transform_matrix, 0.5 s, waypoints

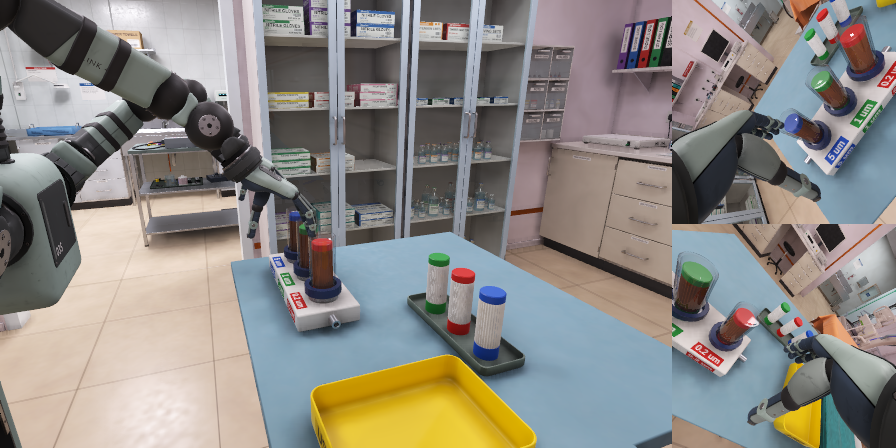R 486 -162 222, 0 0 -100, 98 -18 0, 81, tips 13 -10 103, 18 89 104, 4 89 106, -10 90 102. L 514 146 210, 0 0 -100, -98 20 0, 81, tips 13 11 103, 17 -89 104, 3 -89 105, -11 -90 102. Base. Camera 350 -787 438, 34 89 -31, 93 -36 -1
right matrix: 0.182 0.983 -0.001 0.486 0.983 -0.182 -0.001 -0.162 -0.001 -0.001 -1.000 0.222; gripper: 0.081; thumb: 0.013 -0.010 0.103; index: 0.018 0.089 0.104; middle: 0.004 0.089 0.106; ring: -0.010 0.090 0.102
left matrix: -0.202 -0.979 -0.003 0.514 -0.979 0.202 0.003 0.146 -0.002 0.004 -1.000 0.210; gripper: 0.081; thumb: 0.013 0.011 0.103; index: 0.017 -0.089 0.104; middle: 0.003 -0.089 0.105; ring: -0.011 -0.090 0.102
base: 0.000 0.000 0.000

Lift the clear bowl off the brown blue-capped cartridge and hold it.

right matrix: 0.181 0.983 0.000 0.485 0.983 -0.181 -0.002 -0.162 -0.002 0.000 -1.000 0.222; thumb: 0.013 -0.010 0.104; middle: 0.004 0.090 0.106; ring: -0.010 0.089 0.102
left matrix: -0.203 -0.979 -0.005 0.513 -0.979 0.203 0.003 0.146 -0.002 0.006 -1.000 0.211; index: 0.018 -0.089 0.104; middle: 0.003 -0.090 0.105; ring: -0.010 -0.090 0.102
base: 0.083 -0.036 0.032
